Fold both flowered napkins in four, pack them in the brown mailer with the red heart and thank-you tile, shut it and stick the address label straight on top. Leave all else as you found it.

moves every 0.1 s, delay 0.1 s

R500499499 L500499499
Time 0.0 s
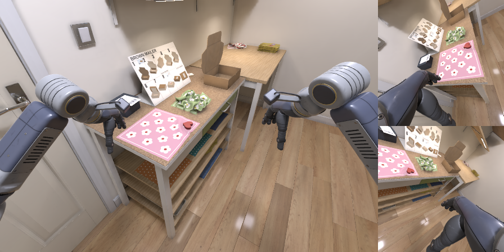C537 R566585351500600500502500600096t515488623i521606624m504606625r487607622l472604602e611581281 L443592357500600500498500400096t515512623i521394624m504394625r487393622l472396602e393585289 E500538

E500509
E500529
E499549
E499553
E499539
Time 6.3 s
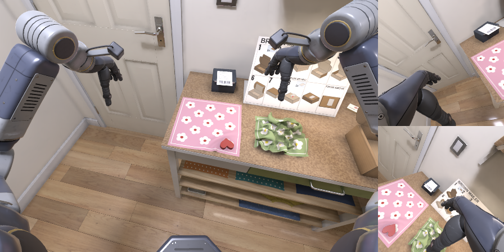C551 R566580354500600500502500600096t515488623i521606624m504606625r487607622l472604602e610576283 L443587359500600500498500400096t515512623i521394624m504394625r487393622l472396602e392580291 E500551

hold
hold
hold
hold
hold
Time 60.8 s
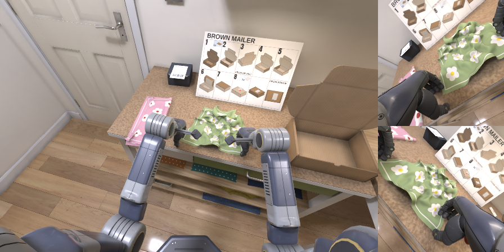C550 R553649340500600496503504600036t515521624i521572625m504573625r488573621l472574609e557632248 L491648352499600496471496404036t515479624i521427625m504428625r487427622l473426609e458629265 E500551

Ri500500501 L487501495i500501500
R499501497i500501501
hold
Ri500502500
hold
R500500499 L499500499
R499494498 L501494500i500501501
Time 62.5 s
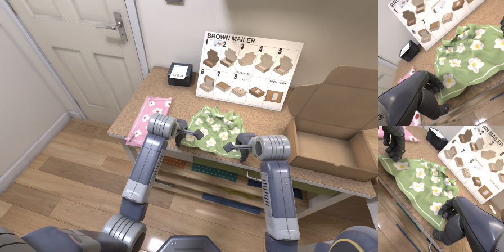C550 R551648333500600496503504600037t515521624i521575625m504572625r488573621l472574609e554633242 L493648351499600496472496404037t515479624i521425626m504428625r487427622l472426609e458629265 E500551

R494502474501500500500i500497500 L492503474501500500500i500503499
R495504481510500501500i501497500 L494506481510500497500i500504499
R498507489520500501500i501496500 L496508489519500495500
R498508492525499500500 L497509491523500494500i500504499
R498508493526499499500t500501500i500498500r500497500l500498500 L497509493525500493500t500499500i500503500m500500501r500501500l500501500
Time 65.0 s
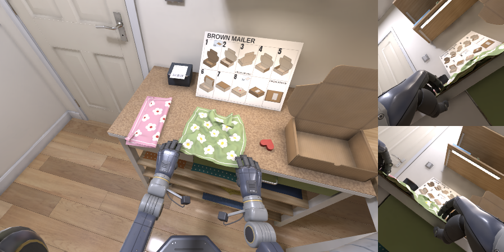C550 R549654325502557582501418557025t515528624i521569625m504569625r488565622l472567609e562618198 L491654343524557578484582445027t515473624i521431626m504431626r487435622l472433609e455627217 E500551

R499498498t500504499i500495499m500498499l500498500 L499498498i500505499l500502500
R499498498t500504499m500498500r500499500 L499497498t500494498i500505499m500502499r500501500
R499497498t500500501i500497500m500497501r500495500l500496500 L499497498t500495499i500504499m500502500l500502500
R499497498i500495501m500495501l500495500 L499497498t499503501i500500501m500500501
R499497498t500499502i500497501m500494501r500495500 L499498497t499502502i500502501m500508501r500505500l500505500
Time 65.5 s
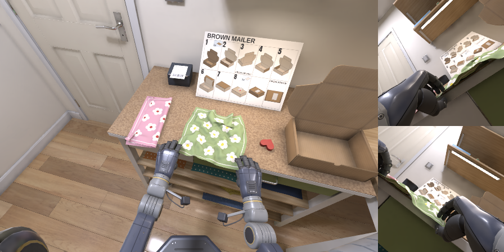C550 R548653325502558582501418558016t515533623i521563625m504565625r488562622l472563609e562618197 L490653342523557579484582445015t516465623i521437624m504434625r487437622l472436609e455627216 E500551

R499497498t500502501i500496500m500495500r500495500l501495500 L499498497t499500502i500503501m500504501l500505500
R498497498t500503501i500494500m500495500r500495500l501495500 L499497498i500506500m500506500r500505500l500505500
R498497498t500505500m500494500r500495500l500495500 L499497499t500495500i500506500m500506500r500505500l501506500
Rt500506500i500495500m500495500r500495500l500495500 L499498499t500494500i500506500r500505500l501505500
Rt500506500i500494500m500494500r500495500l500495500 Lt500494500i500506500m500506500r500506500l500505500
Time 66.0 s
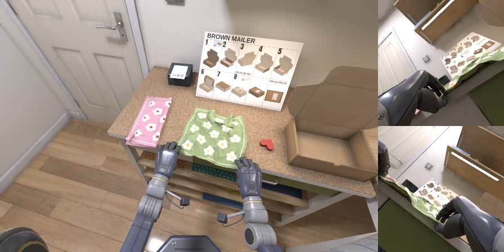C550 R548652324502558582501418557006t515536625i521557626m504557626r488554622l472556609e561617196 L490652341523557579484582445008t515464625i521442626m504442626r487443622l472443609e454626215 E500551

R500500499t500506499i500494499m500494499r500495500l500495500 Lt500494499i500507499m500507499r500506500l500505500
Rt500506500i500493499m500493499r500495500l500496500 Lt500493500i500508499m500507499r500506500l500505500
Rt500506500i500493498m500492499l500497500 Lt500494500i500508499m500508499r500505500
Rm501497498r500500499 Li499504499m501503499
Rt500506498m501495498r500498499 Lt500493498i499507498m501505498l500501500
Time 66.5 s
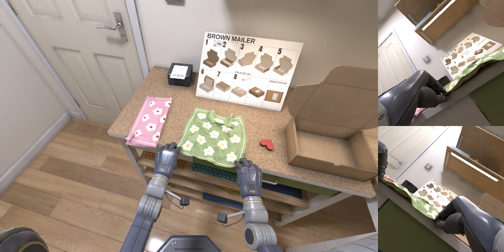C550 R548651324502557582501418557000t515541626i521553626m503553627r487549622l472549609e561617197 L490651341524557579484582446000t515460626i522446627m503446628r487452622l472450609e454626215 E500551

Rt501513496i499491497m501492497 Lt501487496i499511497m501508497
Rr500499500 Lt501487496
Rr501499500 Lt501487496
Rr501499500
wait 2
R500492499498500500500 L500492498497500500500
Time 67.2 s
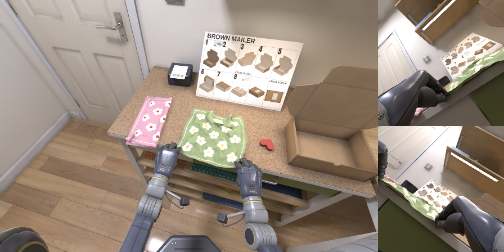C550 R548651324502557582501418557000t514541626i522551626m504553628r488548622l472549609e561617197 L490651341523557579484582446000t516459626i523447627m504447628r487453622l472451609e454626215 E500551

R500480500496500500500 L500480499495500501500
R502467507494500501500t502514496i499491497 L502467507495500502500t501486496
R503459515493500500500t502515496m501493497r500499499 L504459515494500502500i498509497m500506497
R502454519493500500500t502516495i498490497 L503454516493499502500t502484495i498510497
R501453521492499500500t503518494i498490496m501492496 L501453513492498502500t502483494i498511496
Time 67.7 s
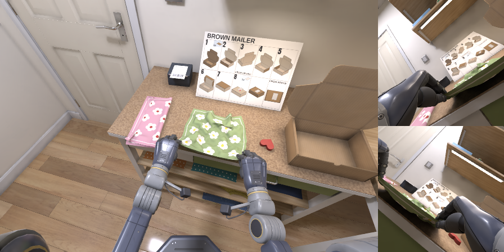C550 R548638327502564577501423564000t514541626i522551626m504551627r488547621l472549609e555616195 L491638344522564574482577439000t514458626i522449626m504449627r487453622l472451609e450628218 E500551

R500453523492497500500t503519494i498489496 L499453509492497502500t502481494i498511496m501507497
R501455525493495500500t503520493i499489496 L497455507493495501500t503480493m502508496
R501465523494496500500t503521492i499488495 L496465504494495501500t503479492i498511495
R499474521495496500500t504522492m500491495 L496474501496495501500t503478492i498512495
R498478519496496500500t503523491i497488495 L496478499497495501500t503477492i498513495m501509496
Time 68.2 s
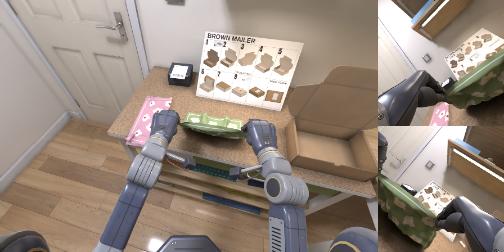C550 R549615339498574568498432574000t513542626i522550626m504551627r488546621l472549609e543628216 L490615349515574566484568428000t514458626i522449626m504449627r487453622l472451609e445632236 E500551

R497479518497496500500 L496479499496495501500
R495480520497496499500t504523492i497488495 L496479499496495501500
R493480523497495499500 L496480498497494500500
R492481524497494500500 L496482497497493500500
R492481524497494500500 L496482496497493501500
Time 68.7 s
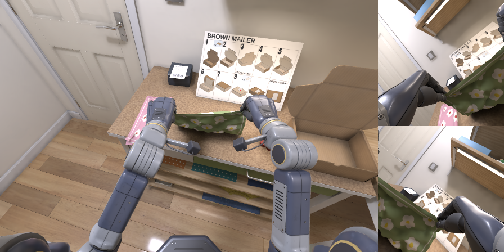C550 R548604350494578563492437577000t512542625i520550625m503551627r488546621l472549609e554633243 L488604349509578562490563423000t514457626i521449626m504449628r487453622l472451609e443632253 E500551

R491482524497494500500 L497482495497493500500
R489483524498494499500 L497483495497493500500e500491534
R488484524498494499500m502490495 L497484495497492500500
R487484524498494500500 L498485495497492500500
R486486523498493500500 L500487494498492500500
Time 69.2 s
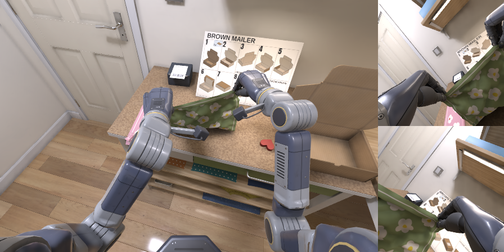C550 R543595364488581557483442579000t512543625i521550626m503552627r488546621l472549609e563627268 L486595346500581559500559419000t514457626i521449626m504449628r487453622l472451609e443628270 E500551

R484487522499493499500 L500488494498492500500
R483488522499494499500e506482527 L500489494498492500500
R482489522499494500500 L501489495498492500500
R482491521499493500500 L502491495498492500500
R480492519499493500500 L503493495499492500500
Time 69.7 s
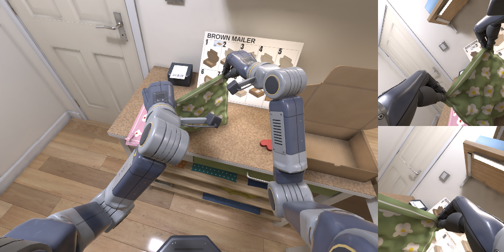C550 R533588378481584551471445579000t512543625i521550625m504552628r488546621l472549609e567618284 L485588343491584554515555418000t514457626i521448626m504449628r487453622l472451609e449622282 E500551

R479492518500493500500 L504493496499492500500
R477493519500493499500 L504493496499491500500m500509495e517491511
R471495522500492499500 L506494496499489500500e523493506
R464496524500490500500 L509496497499487500500e529495499
R464497522500490500500 L510498499500488500500e530497494
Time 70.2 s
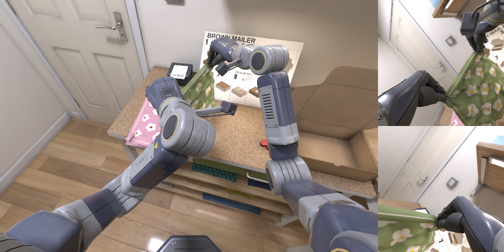C550 R521584390475585547460447575000t512542625i521549625m504553628r488546621l472549609e565608296 L488584341482585550529553420000t514457626i521448626m503449627r487453622l472451609e459617288 E500551

R470498516500491500500 L509499500500490500500e525499493
R482499508 L505499500500494500500e514499496
R494499501501499501500
R499499498
hold
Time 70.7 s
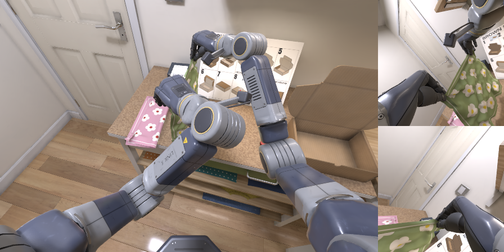C551 R508584398469585543451447569000t512543625i521549625m504553628r488546621l472549609e560601302 L491584341475585546541553425000t514457626i521448626m503449627r487453622l472451609e469616286 E500551

hold
hold
hold
hold
hold
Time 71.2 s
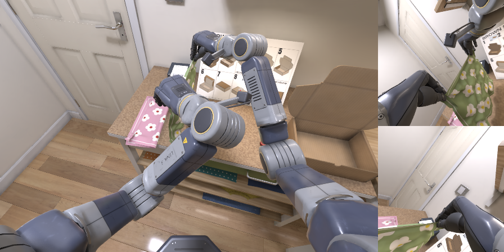C550 R508584398469585543451447569000t512543625i521549625m504553628r488546621l472549609e560601302 L491584341475585546541553425000t514457626i521448626m503449627r487453622l472451609e469616286 E500551

hold
hold
hold
hold
hold
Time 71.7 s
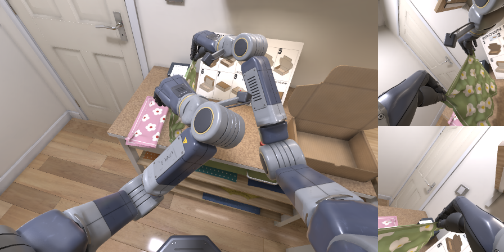C550 R508584398469585543451447569000t512543625i521549625m504553628r488546621l472549609e560601302 L491584341475585546541553425000t514457626i521448626m503449627r487453622l472451609e469616286 E500551

hold
hold
R500501498 L500501499
R506510497500499500500 L506510496500502500500e502509486
R513518495 L513519494500503500500e506515475
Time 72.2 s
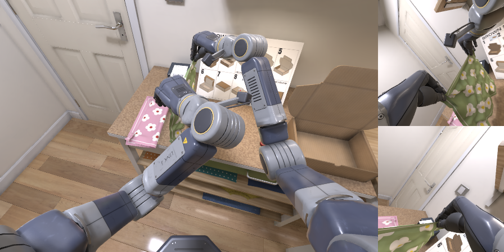C550 R508584398469585543451447569000t512543625i521549625m504553628r488546621l472549609e561601302 L491584341475585546540553425000t514457626i521448626m503449627r487453622l472451609e469616286 E500551

R521517493500498500500 L520517492501504500500e509512474
R526511492500497500500 L525510491501506500500e512507478
R529506491501497500500 L528507490501507500500e514504480
R531506490502497501500 L530507490502507501500e511503485
R532507490502497501500 L531508490502507501500e506502490
